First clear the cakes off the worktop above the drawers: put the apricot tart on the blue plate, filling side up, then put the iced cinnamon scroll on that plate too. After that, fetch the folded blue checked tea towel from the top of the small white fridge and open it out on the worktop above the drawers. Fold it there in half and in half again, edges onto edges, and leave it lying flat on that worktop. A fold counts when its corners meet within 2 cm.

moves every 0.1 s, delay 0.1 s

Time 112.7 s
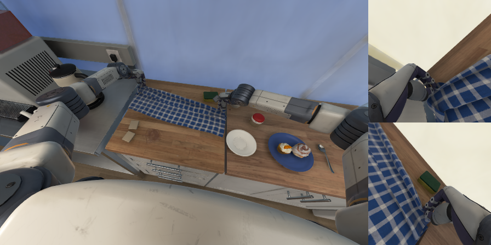C556 R549635369501600500487500599000t516537624i524547625m506547625r489543556l478541551e610565288 L424635423504599512468513406000t515459624i526450625m506449625r490457556l478458551e400573316

Rt500495499i500515501m501515500r500499504 Lt500508500i499486501m499487500r500502506l501502506
Rt499485501i500523502m501520501r501498508l501498507 Lt499519501i499479502m499481501r500502506
Rt499481501i500519500m500519500r500499505l500499504 Lt499523501i499482500m500481501
Rt499487501i499513499m500514500 Lt500515501m500489501r500500502
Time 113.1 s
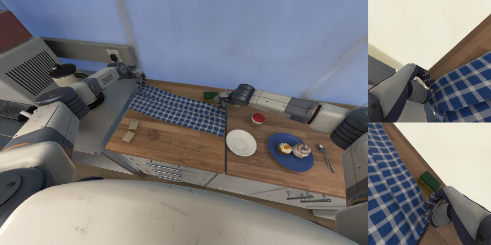C556 R549635369501600500487500599018t515530624i525564626m507562625r490541562l479540556e610565288 L424635423504599512468513406019t515469624i525434626m506435625r490459561l479460556e400573316

Ri499504499m500506500r500500502l500500502 Lt500505500i499497499m500497500r500500502l500500502
Rr500500502 Lr500500502
Rr500500502 Lr500500502l500500502
Rt500501500r500500502l501500501 Lr500500502
hold
Lr500501501
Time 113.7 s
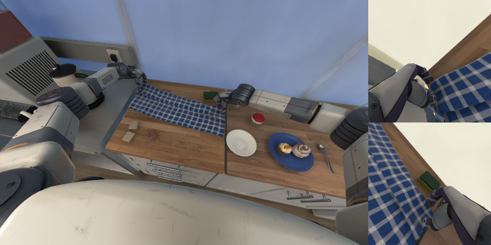C556 R549635369501600500487500599035t515522624i524571625m506571625r490541566l479539559e610565288 L424635423504599512468513406035t515478624i523428625m507429625r490459565l479460559e400573316

Lr500501501
hold
R500499500
R500497500 L500497500
R500494500 L500494500
R500492500 L500491500
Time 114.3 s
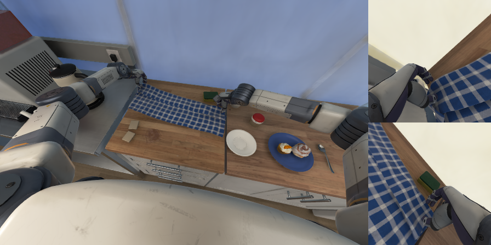C556 R549634369501600500487500599034t515522624i524571625m506571625r490541566l479539559e610565288 L424635423504599512467513406035t515478624i523428625m507429625r490460566l479460559e400573316

R500487500 L500487500
R500479500 L500479500
R500470498 L499471497e488483498
R499466493500502500500 L497466491499500500500
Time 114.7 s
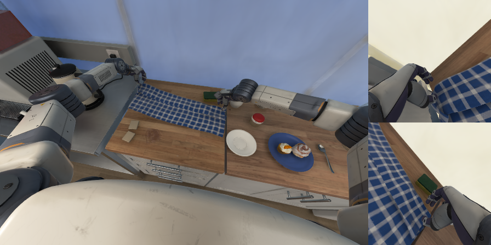C556 R549628369501600500487500599034t515522624i524571625m506571625r490541566l479539559e611562288 L424628423503599512468513406035t515478624i523428625m507429625r490460566l479460559e398570316

R497471486500505500500 L495471482498500500500
R494488478500509500500 L492487471497500501500
R493503473500511500500 L490504464496500501500
R493512470500512500500 L489512461496500501500
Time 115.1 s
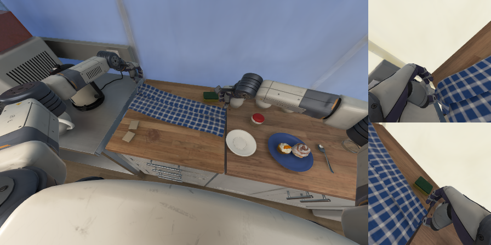C556 R548620363501600500496500600034t515522624i524571625m506571625r490541566l479539559e613558287 L421620415503599510468510406035t515478624i523428625m507429625r490460566l479460559e389564311

R493514470500512500500 L490515461496500501500
R493516470499512500500 L490515461496500501500
R492515470499512500500 L490515461495500501500e478495475
R492515470500512500500 L489514461495500501500e480493477
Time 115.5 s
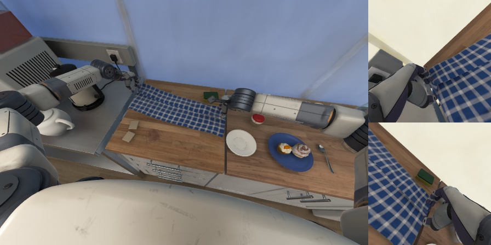C556 R546624352500600500510500599034t515522624i524571625m506571625r490541566l479539559e614562285 L418625401501600506468506406035t515478624i523428625m507429625r490460566l479460559e378564301

R493513473500510500500 L490512465496500501500e483493479
R495511479500508500500 L493510473497500501500
R496507486499506500500 L496507481
R498504493 L498504491
